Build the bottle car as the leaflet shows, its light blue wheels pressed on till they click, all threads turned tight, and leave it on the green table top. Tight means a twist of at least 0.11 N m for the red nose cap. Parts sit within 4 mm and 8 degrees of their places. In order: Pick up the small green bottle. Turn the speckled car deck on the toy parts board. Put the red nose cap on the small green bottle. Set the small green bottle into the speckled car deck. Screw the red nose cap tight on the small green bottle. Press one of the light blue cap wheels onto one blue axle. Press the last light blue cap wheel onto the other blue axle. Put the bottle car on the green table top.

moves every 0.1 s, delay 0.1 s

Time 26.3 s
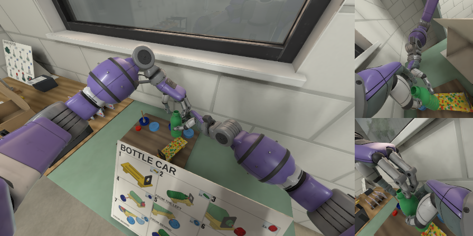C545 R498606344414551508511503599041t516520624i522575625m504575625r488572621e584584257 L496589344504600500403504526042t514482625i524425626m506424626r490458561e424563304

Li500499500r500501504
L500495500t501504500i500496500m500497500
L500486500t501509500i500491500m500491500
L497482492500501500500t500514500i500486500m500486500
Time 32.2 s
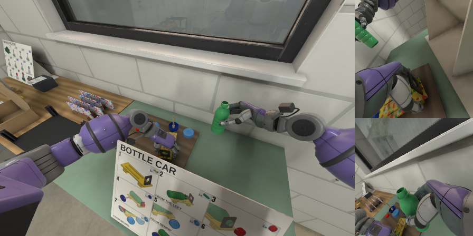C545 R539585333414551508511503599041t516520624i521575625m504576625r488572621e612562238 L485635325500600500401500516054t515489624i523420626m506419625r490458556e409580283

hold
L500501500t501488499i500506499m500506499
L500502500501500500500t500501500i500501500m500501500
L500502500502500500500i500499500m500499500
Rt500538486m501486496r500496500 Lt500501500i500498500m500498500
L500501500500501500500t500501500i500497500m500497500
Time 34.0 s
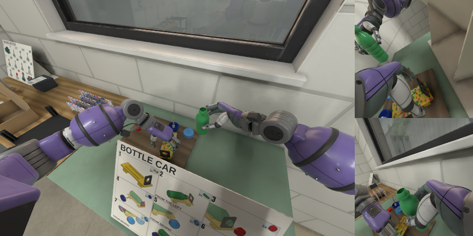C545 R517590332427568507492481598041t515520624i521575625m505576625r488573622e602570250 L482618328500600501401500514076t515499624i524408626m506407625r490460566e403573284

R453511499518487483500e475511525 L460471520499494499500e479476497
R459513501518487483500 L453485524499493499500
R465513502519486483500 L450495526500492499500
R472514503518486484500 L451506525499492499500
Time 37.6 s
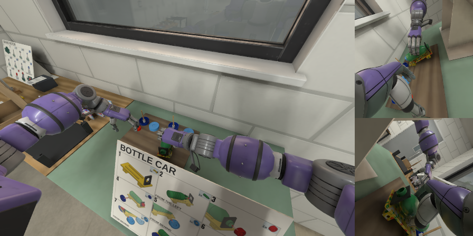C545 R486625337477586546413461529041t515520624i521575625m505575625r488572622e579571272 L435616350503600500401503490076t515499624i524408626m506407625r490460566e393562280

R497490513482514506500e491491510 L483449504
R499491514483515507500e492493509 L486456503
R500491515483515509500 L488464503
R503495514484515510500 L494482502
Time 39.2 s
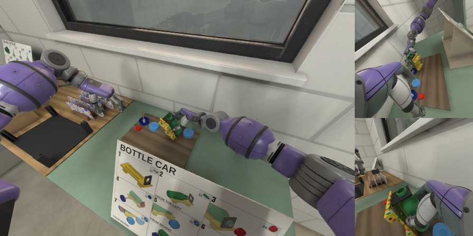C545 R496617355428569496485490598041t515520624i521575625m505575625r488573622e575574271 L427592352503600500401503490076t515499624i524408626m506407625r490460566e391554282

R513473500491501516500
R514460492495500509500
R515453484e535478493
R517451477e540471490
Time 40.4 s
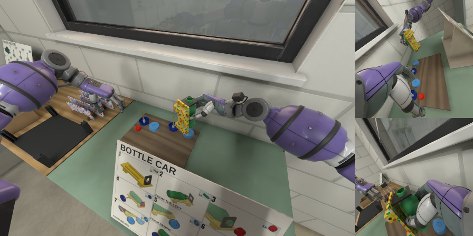C545 R510586341416554490488498599041t515520624i521575625m505575625r488572622e598562261 L427593352503600500401503490076t515499624i524408626m506407625r490460566e391554282

hold
hold
B500502500
B501504500
B501505500
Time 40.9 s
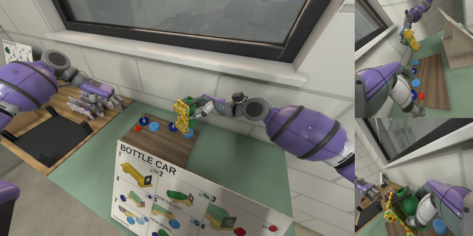C545 R510586341416554490487498599041t515520624i521575625m505575625r487572622e598562261 L427593352503600500401503490076t515499624i524408626m506407625r490460566e390554282

B501506500
B501508500
B502509500
B502509500
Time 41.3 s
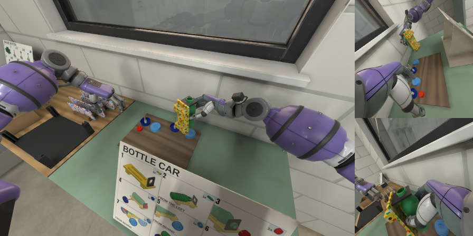C545 R510586341416554490487498599041t515520624i521575625m505575625r487572622e598562262 L427593352503600500401503490076t515499624i524408626m506407625r490460566e390554282

B502510500
B502510500
B502510500
B501510500
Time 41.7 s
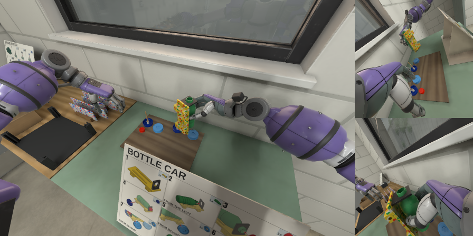C545 R510586341416554490487498599041t515520624i521575625m505575625r487572622e598562261 L427593352503600500401503490076t515499624i524408626m506407625r490460566e390554282

B501510500
B502509500
B502508500
B501506500
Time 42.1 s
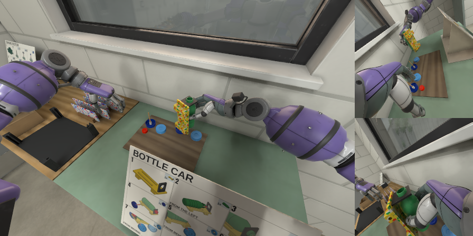C545 R510586341416554490487498599041t515520624i521575625m505575625r487572622e598562262 L427593352503600500401503490076t515499624i524408626m506407625r490460566e391554282

B501505500
B501504500
hold
hold
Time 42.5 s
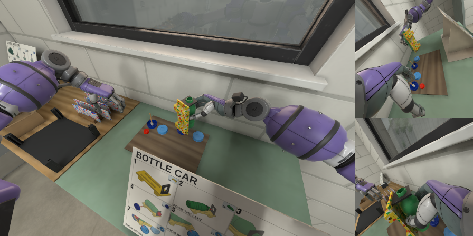C545 R510586341416554490487498599041t515520624i521575625m505575625r487572622e598562261 L427593352503600500401503490076t515499624i524408626m506407625r490460566e391554282

B500501500
B500503500
B500505500
B501506500
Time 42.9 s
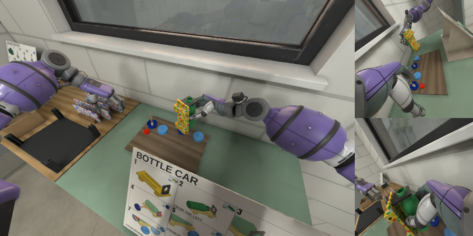C545 R510586341416554490487498599041t515520624i521575625m505575625r487572622e598562261 L427593352503600500401503490076t515499624i524408626m506407625r490460566e390554282

R500500500 B502507500
B502508500
B502509500
B501510500
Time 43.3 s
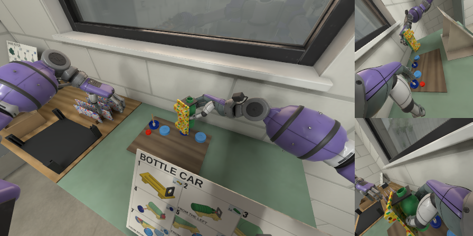C545 R510586341416554490487498599041t515520624i521575625m505575625r487572622e598562261 L427593352503600500401503490076t515499624i524408626m506407625r490460566e390554282

B501510500
B502510500
B502510500
B502510499
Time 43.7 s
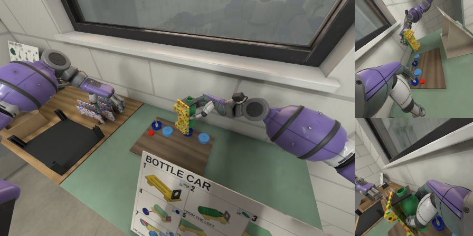C545 R511586341416554490487498599041t515520624i521575625m505575625r487572622e599563261 L427593352503600500401503490076t515499624i524408626m506407625r490460566e391554282

B502510499
B502509500
B501507500
B501505500
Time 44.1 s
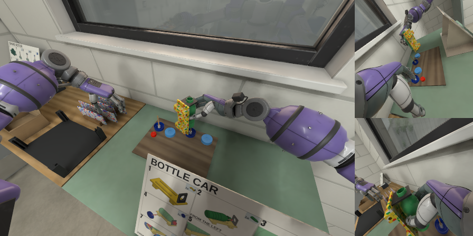C545 R511586341416554490487498599041t515520624i521575625m505575625r487572622e598562261 L427593352503600500401503490076t515499624i524408626m506407625r490460566e391554282

R501499500500500501500 B501504500
B500503500
R500500500
hold
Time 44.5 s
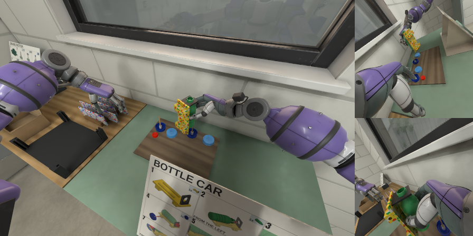C545 R511586341416553490487498599041t515520624i521575625m505575625r487572622e598563261 L427593352503600500401503490076t515499624i524408626m506407625r490460566e391554282

R500500499 B501502500
B501504500
B501505500
B501506500
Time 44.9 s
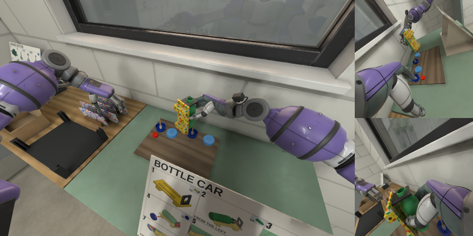C545 R510586341416553490487498599041t515520624i521575625m505575625r487572622e598563261 L427593352503600500401503490076t515499624i524408626m506407625r490460566e390554282

B501508500
B502509500
B502510500
B502510500
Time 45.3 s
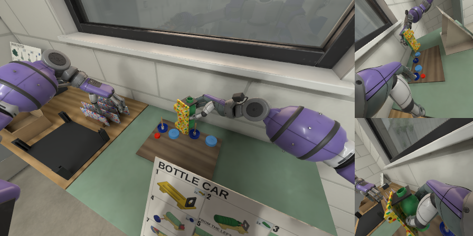C545 R510586341416553490487498599041t515520624i521575625m505575625r487572622e598563261 L427593352503600500401503490076t515499624i524408626m506407625r490460566e390554282

B502510500
B502510500
B501510500
Rt504538486i500479495m499486496r500494499 B501510500
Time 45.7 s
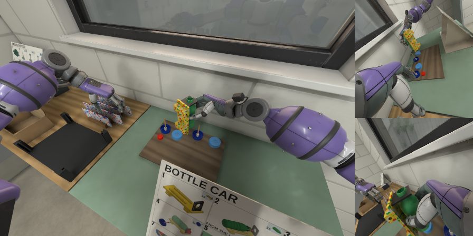C545 R510586341416553490487498599041t515520624i521575625m505575625r487572622e598563261 L427593352503600500401503490076t515499624i524408626m506407625r490460566e390554282

B502509500
B502508500
B501507500
B501505500
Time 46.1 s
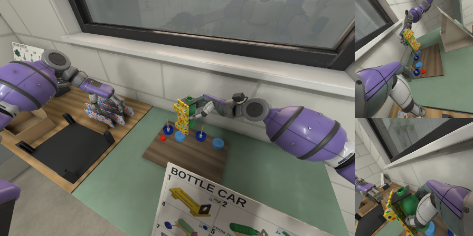C545 R510586341416553490487498599040t516520624i521575625m503575625r487572622e598563261 L427593352503600500401503490076t515499624i524408626m506407625r490460566e390554282

Rt502537487m501487496r501494499 B501504500
hold
B500501500
B500502500
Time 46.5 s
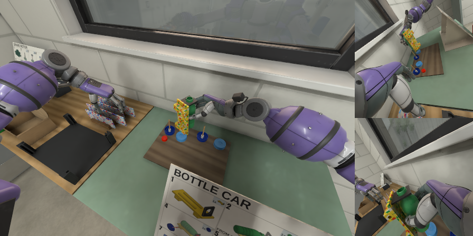C545 R511586341416553490487498599041t517519624i521575625m503575625r487571622e598563261 L427593352503600500401503490076t515499624i524408626m506407625r490460566e391554282

B500503500
Rt501537487 B501505500
B501507500
B502509500
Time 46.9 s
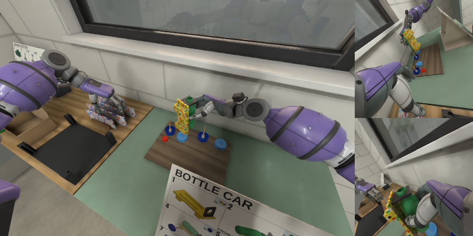C545 R510586341416553490487498599041t516519624i521575625m503575625r487571622e598563261 L427593352503600500401503490076t515499624i524408626m506407625r490460566e390554282

B502510500
B502510500
B501510500
Rt500537487 B501508500
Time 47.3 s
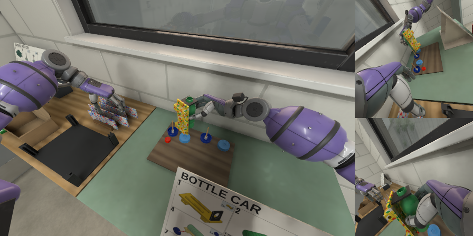C545 R511586341416553490487498599041t516519624i521575625m503575625r487571622e598563261 L427593352503600500401503490076t515499624i524408626m506407625r490460566e390554282

B501507500
B501505500
hold
hold
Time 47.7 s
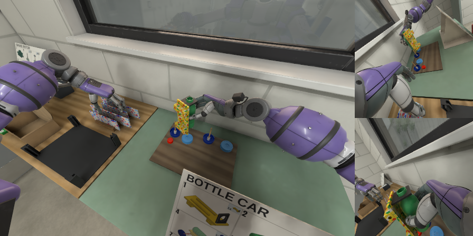C545 R511586341416553490487498599041t516519624i521575625m503575625r487572622e598563261 L427593352503600500401503490076t515499624i524408626m506407625r490460566e391554282

hold
hold
hold
R501495507497501494500 L511506499500504500500t500498500i500502500m500503500
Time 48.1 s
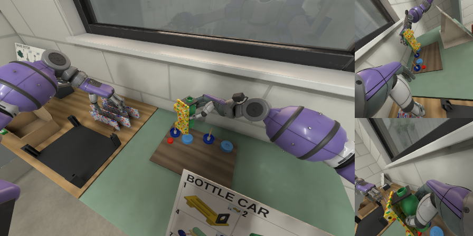C545 R510586341416553490487498599041t516519624i521575625m503575625r487572622e598563261 L427593352503600500401503490076t515499624i524408626m506407625r490460566e391554282

R503489513493503488500 L524512497500508500500t500492500i500507500m500508500
R504485518493511486500 L536517496500511500500t500488500i500511500m500512500
R505485518495518486500t500537487i500480495r501493498 L543520496500513500500t500489500i500511500m500512500
R505485515498523489500 L546522495500515500500t500498500i500501500m500501500
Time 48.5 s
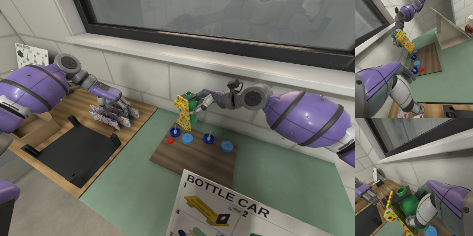C545 R512582347424565494499508600041t516519624i521575625m503575625r487572622e597551268 L438598351503600500400503502057t515490625i524417626m506417625r490460566e396559286

R504487513501526494500 L546522494500515500500t501491499i500504499m500504499r500500498
R504490511504528498500r500494499 L547522494500515500500t500498500i500503500m500503500r500499500
R503491510506528501500 L548522495500515500500t499500500i500501500m500501500r500500501
R502492508507527504500 L547522495500515500500t500493499i500505500m500505499r500500499
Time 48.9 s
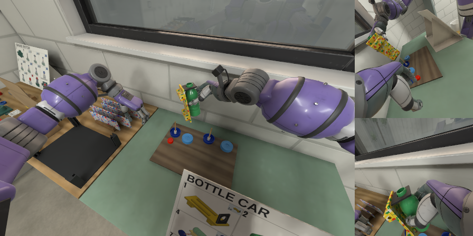C545 R514577353433571522536504593041t515519624i522575625m504575625r487572622e594552270 L458607349502600499403502524046t515483624i524422625m506422625r490460565e408566293

R502493507508527507500e485519505 L547522495500515500500t500499500i500501500m500501500r500500501
R502494507509526508500e483520505 L546522495501515499500
R501496506509525508500e480521506 L545522495501514499500r500500501
R500497504508521508500e480519506 L540524496500513500500t500502500m500499500
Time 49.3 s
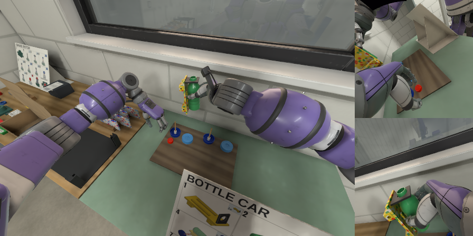C545 R516574357442560554568499573041t515520624i522575625m504575625r487572622e587560273 L478617347503600499411503545044t515482624i524423625m506423625r490460566e423571299

R500497503507516507500e483514505 L533526496500511500500
R501498502504509503500 L518524498
R500500501 L507521499
L500512500500500500500
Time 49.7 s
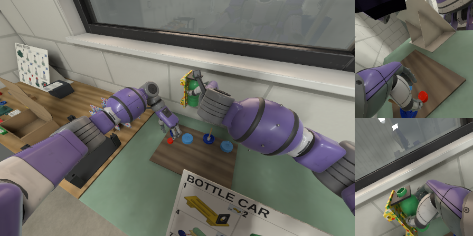C545 R516573359450551570581499558041t515520624i522575625m504575625r487572622e583563274 L489627346502600498417503556046t515484624i524423625m506423625r490460566e434574301

hold
hold
hold
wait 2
L499500500
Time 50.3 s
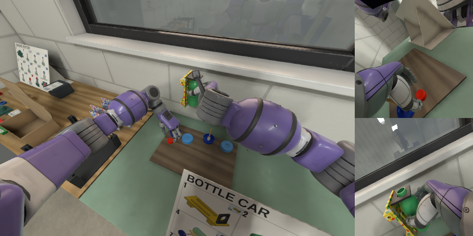C545 R516573359450551570581499559041t515520624i522575625m504575625r487572622e583563274 L489629346502600498417503556046t515484624i524423625m506423625r490460566e434574301

hold
hold
hold
L501509500
L501518499501500500500
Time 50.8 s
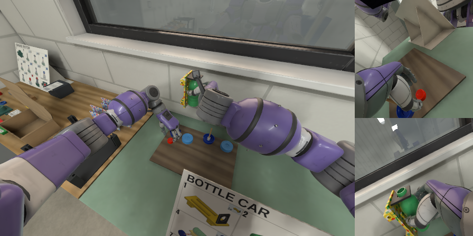C545 R516573359450551570581499559041t515520624i522575625m504575625r487572622e583563274 L489630346502600498417503556046t515484624i524423625m506423625r490460566e435575301

L501520499
Ri499480495r501493498 L501516499
L500509499
L500504500
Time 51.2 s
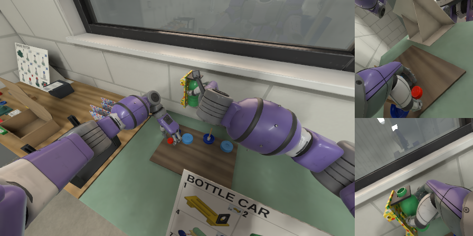C545 R516573359450551570581499559041t515519624i521575625m504575625r487572622e583563274 L489637345502600499417503556046t515484624i524423625m506423625r490460566e436576300

hold
hold
L499501500t500497500i500503500m500502500
L499500500t500492500i500508500m500508500
R500499500 Lt500488500i500512500m500512500
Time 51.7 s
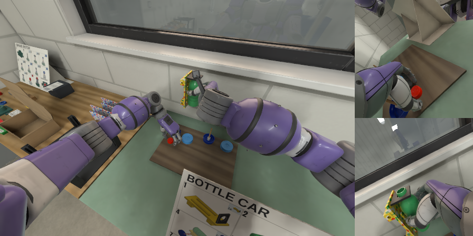C545 R516573359450551570581499559041t515519624i521575625m503575625r487572622e583564274 L489637345502600499417502556044t515483624i524424625m506424625r490460566e436576300

Lt500488500i500511500m500512500
Lt500490500i500506500m500505500
Lt500500499i500501500m500500499
L500499500t501488497i499506498m500505498r500500498
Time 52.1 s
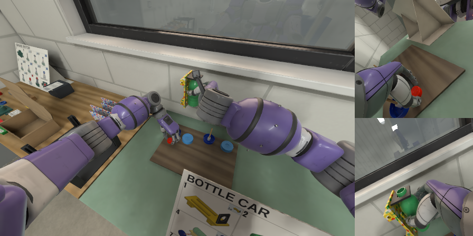C545 R516573359450551570581499559041t515519624i521575625m503575625r487572622e583563274 L489637346502600499417502556026t515476625i524435626m506434626r490460566e436576300

L500492500t502475492i498512496m499511495r500500497
L499480502500500501500t503467488i498516494m499515494r500500497e493491504
L497467508499497503500r500500497
L494457514499494505500t504468488i497517494m500516494r500500497
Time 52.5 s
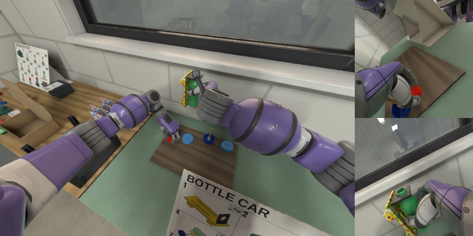C545 R516573359450551570581499559041t515519624i521575625m503575625r487572622e583563274 L489631346501600499417501556022t515473624i524436625m505436624r490460563e434573302

L493452519499492507500i497517494r500500497
L492449522499491508500r500500497
L491448523499491508500
L492450522499490509500t503470489i498515495m500514494r500499497
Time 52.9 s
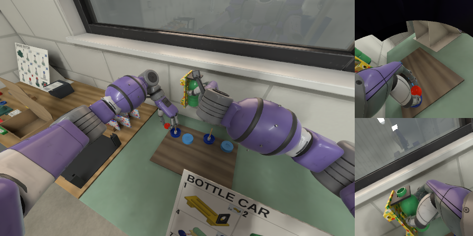C545 R516573359450551570581499559041t515519624i521575625m503575625r487572622e583563274 L485611354491600497411493545022t515473624i524437625m506436625r490460559e435562307

L493450522499488509500t503472490i498514496m500513495
L494449521500487510500t503474491i498513496m500512495
L494448520501484511500t503475491m499511495r500499499
R499501499500499501500 L496448518502482512500t503477492i497512496
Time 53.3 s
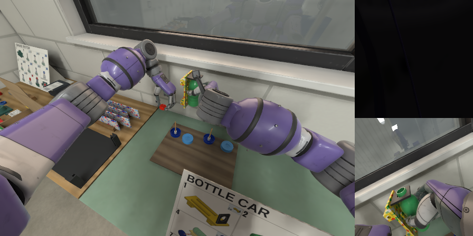C545 R516573359450551570581499559041t515519624i521575625m503575625r487572622e583563274 L482589363478597494406481528022t515473624i525436625m507436625r490459557e440548313

R494509497500495501500 L498449517502479511500t503478493i497511496m499510496r500499499
R489519493500489501500 L500449516503477511500r500499499
R483528490500484500500 L501454513505475510500t503477493i498512496m500510496e509466502
R480533488500481501500 L503458509506475509500t502475492i498513496m500511496e504471500
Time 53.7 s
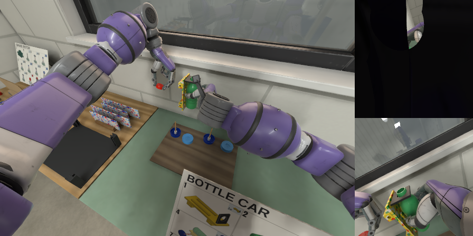C545 R512578357442551564574500567041t515520624i521575625m503575625r487572622e585567271 L480567370466593488406465497022t515474624i524436625m506436625r490457556e446532315

R481531489500482501500 L504465506506474507500t502474491i498514495m500512495
R486524491500486501500 L506470504507474505500t502473490
R492512495500492500500 L508474501508474503500t503473491
L508480498509474502500t503472490i498514495
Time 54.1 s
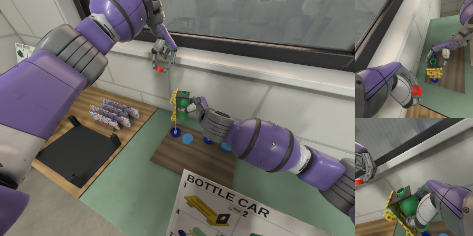C545 R504590352429550549557501582041t515519624i521575625m503575625r487572622e587570267 L482552372463591483419459459022t515473624i524436625m506436625r490457555e446526315

L509485495509474500500
L511489493510474498500
L513495490510475496500
L515499488510475495500t503473491
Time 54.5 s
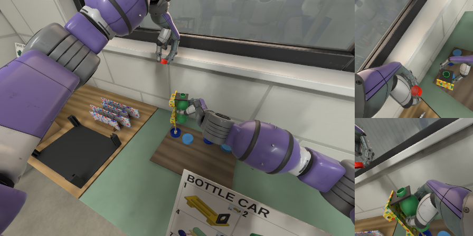C545 R504590352428551548556500583041t515520624i521575625m503575625r487572622e587570267 L487546370470594483441468426022t515473624i525437625m506436625r490457555e441528314

R500500500 L516506484510475493500
L519513479511476492500
L520523474511477490500e487524497
L523530471510478489500t503474491i497513496
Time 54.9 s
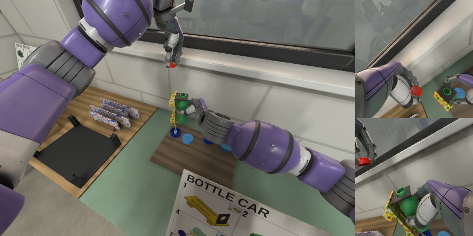C545 R504590352428551548556500583041t515520624i521575625m503575625r487572622e587570267 L495550363485598491468487406022t515473624i525437625m506436625r490457555e435537313

L521534473509481490500
L518535477507486492500
L510528486504492495500t504475492
R500500500 L504520495
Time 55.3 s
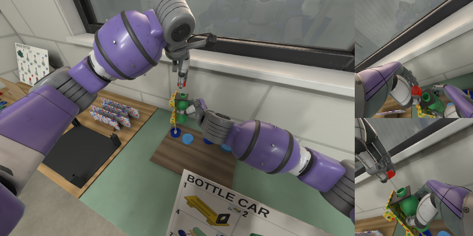C545 R504590352429551548556500583041t515520624i521575625m503575625r487572622e587570267 L503564353499600502491502400022t515473624i524436625m506436625r490457555e434548312

L501511499
L500504500
Lt502475492m500511496
hold
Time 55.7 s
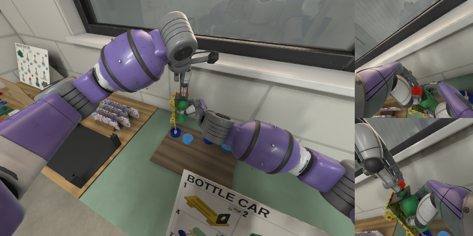C545 R504590352429551548556500583041t515520624i521575625m503575625r487572622e587570267 L504568352500600502493502400022t516474624i524436625m506437625r490457555e434550311

L499500501
L498501502499499500500
L498502503t502476492m499511495
L499502502
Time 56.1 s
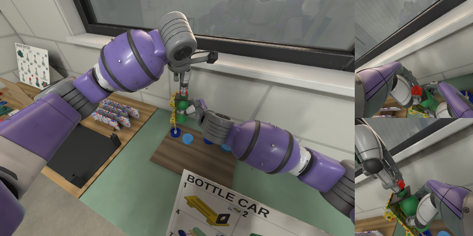C545 R504590352429551548556500583041t515520624i521575625m503575625r487572622e587570267 L503568353500600501493501400022t516474624i524436625m506436625r490457555e434550311

Rt502537488i499479495m502486496
hold
Lt502474491i497514495m500511495
hold
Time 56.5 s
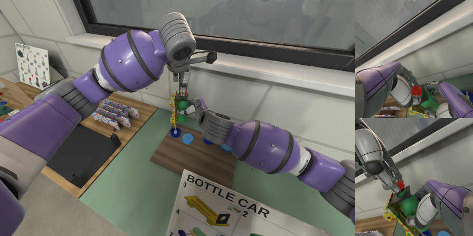C545 R504590352429551548556500583041t515519624i521574625m505575625r488572621e587570267 L503569353500600501493501400022t516474624i524436625m505437625r490457555e434550311

Rt502537487i499481495m500488496r501494499
Lt502473490i498515495m500512495
L499501500
L499502500500500501500t502472490
